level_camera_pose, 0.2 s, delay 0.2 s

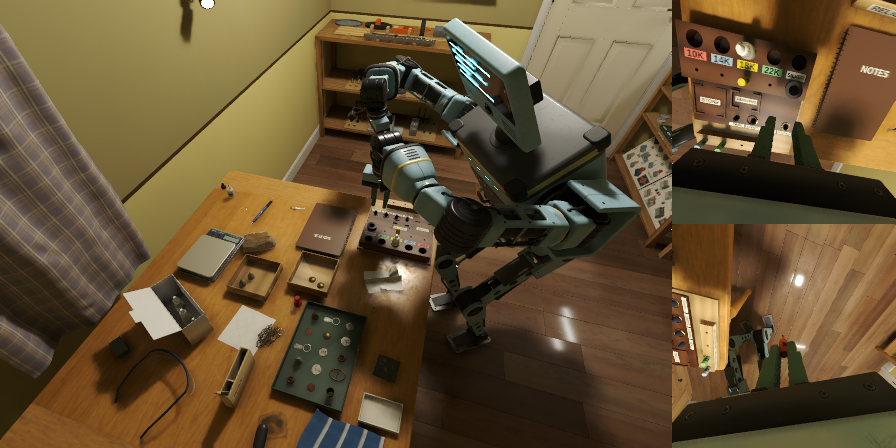R 159 689 1054, 19 98 5, -22 -1 98, 11. L 133 725 784, -1 100 0, -95 0 32, 24. Base. Camera 843, 0 72 69, 100 0 0
R540672513519598505478499598011 L533681446499600500405500532024 B500500500

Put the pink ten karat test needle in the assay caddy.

R549676486517598509455500589008 L532681418500600500406500533024
